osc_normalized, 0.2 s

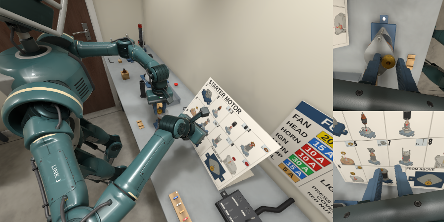R 533 -331 198, 75 19 -64, 24 -97 -1, 24. L 424 -132 152, 0 0 -100, -100 9 0, 30. Base. Camera 252 -613 673, 28 64 -71, 93 -37 3

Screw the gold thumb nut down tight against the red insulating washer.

[0.000, 0.000, 0.000, 0.000, 0.000, 0.000, 0.56, 0.000, 0.000, 0.000, -0.008, -0.010, 0.626, 0.45, 0.000, 0.000, 0.000]
